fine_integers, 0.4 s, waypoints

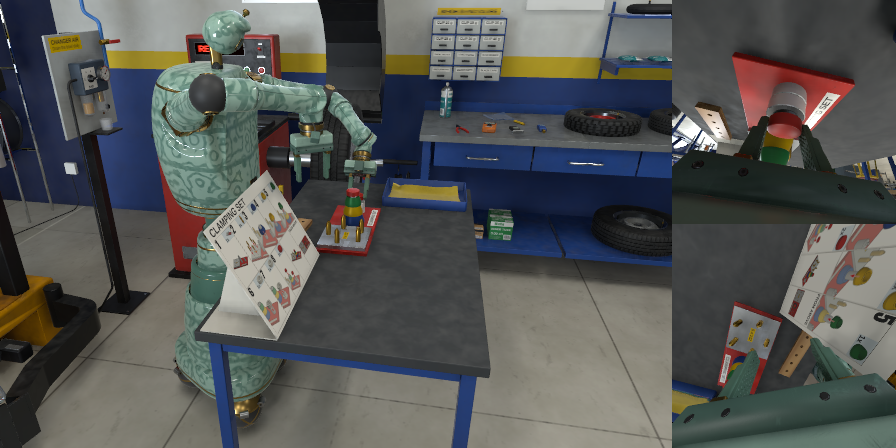R 434 -243 256, 0 0 -100, -81 -58 0, 72. L 503 86 78, 1 -58 -82, 100 1 0, 43. Base. Camera 810 -1551 723, -21 89 -41, 97 23 -1
43363,-24257,25610,27908,-14363,-56,7157,50329,8646,7804,18575,18769,-5864,4260,0,0,0

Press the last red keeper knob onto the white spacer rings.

43363,-24247,25613,27908,-14363,-55,7157,50344,8626,7294,18580,18766,-5856,3272,-1,18,1
